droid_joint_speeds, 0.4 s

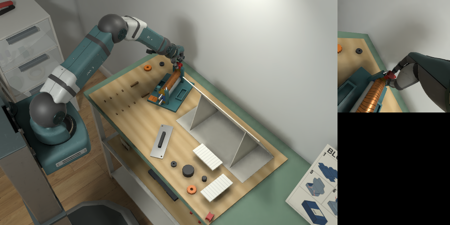R joints -17 63 79 -1 -12, 715 207 136, 8 -10 -99, 90 44 2, 6, tips 16 32 124, 16 62 126, 7 45 63. Torso joints 855. Base. Camera -48 -895 1467, 33 52 -78, 83 -56 -2

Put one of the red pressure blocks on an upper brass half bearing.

[0.00, 0.02, -0.02, 0.00, 0.00, 1.00, 0.000, 0.000, 0.000, 0.000, 0.000, 0.000, 0.000, 0.000, 0.000, 0.000, 0.000, 0.000, 0.000]
